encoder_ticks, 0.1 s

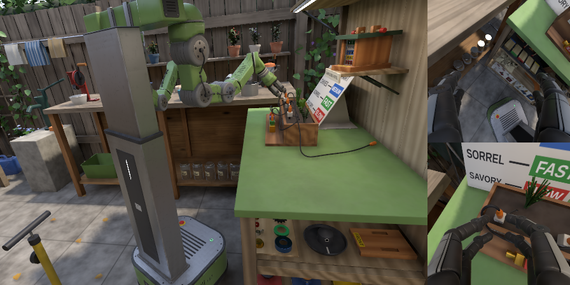R joints 0 3 66 49 10 -104 158, 672 -295 156, 50 -39 -78, -64 -77 -3, 26, tips 18 -23 147, 18 19 147, -18 19 147, -18 -19 146. L joints 21 0 43 86 95 -145 128, 551 223 127, 37 -47 -80, -39 -86 32, 126, tips 18 74 147, 18 -74 147, -18 -74 147, -18 74 147. Torso joints 708. Base. Camera -602 -886 451, 69 61 -38, 63 -77 -9
2048,2079,2805,2604,2157,869,3845,26,18,-23,147,18,19,147,-18,19,147,-18,-19,146,2284,2049,2534,3027,3130,401,3500,126,18,74,147,18,-74,147,-18,-74,147,-18,74,147,708,0,0,2048

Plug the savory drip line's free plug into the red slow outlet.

2054,2053,2871,2628,2198,792,3821,6,19,-15,144,18,12,144,-18,12,143,-18,-12,143,2284,2048,2535,3028,3129,401,3500,126,18,74,147,18,-74,147,-18,-74,147,-18,74,147,708,0,0,2048
